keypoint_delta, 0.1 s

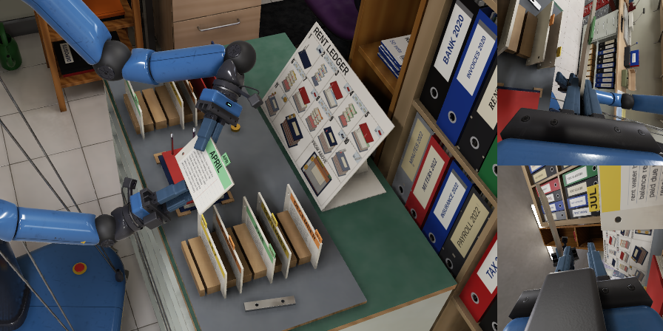R -88 1159 927, 85 -48 19, 46 87 15, 28. L -49 1061 978, -34 53 -78, -65 -73 -21, 9. Base. Camera 1309, 4 75 66, 100 -5 0

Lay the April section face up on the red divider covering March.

R502497494474474491486466495 L500500500505506502494493498 B500500500
